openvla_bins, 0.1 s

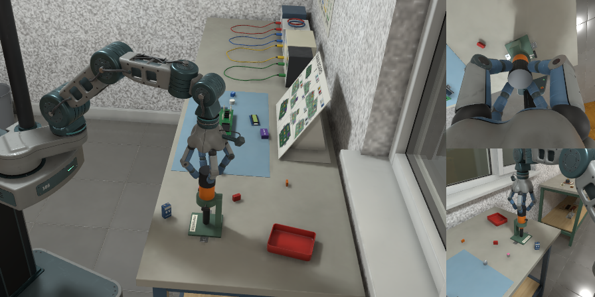R -46 66 1431, -3 83 55, -95 14 -27, 48, tips 0 -35 156, 32 0 155, 0 32 155, -33 0 156. Camera 1059, 4 -83 -56

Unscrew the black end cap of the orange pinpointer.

128 128 128 128 128 128 87 128 132 128 126 128 128 128 127 129 128 128 128
